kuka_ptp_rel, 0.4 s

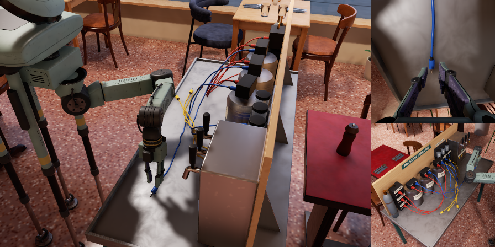R joints -38 91 76 118 -97 -91 14, 635 -191 62, 5 -19 -98, 100 -7 7, 26. Torso joints 570. Base. Camera 978 -901 922, -24 75 -62, 95 30 0

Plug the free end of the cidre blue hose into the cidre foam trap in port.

PTP_REL {A1 -1.78, A2 -2.55, A3 4.11, A4 1.66, A5 3.85, A6 2.50, A7 0.78}
